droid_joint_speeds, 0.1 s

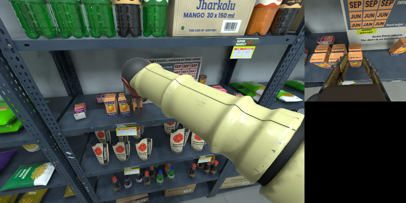R joints -25 -19 16 93 -24 49 34, 565 160 93, 71 0 -70, 0 -100 0, 50. Torso joints 34. Base. Head -10 32. Camera 62 177 397, 83 -15 -53, -17 -98 0

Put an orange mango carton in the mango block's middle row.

[-0.03, -0.06, -0.06, -0.01, 0.02, 0.15, -0.04, 0.48, 0.000, 0.000, 0.000, 0.00, 0.00, 0.00]
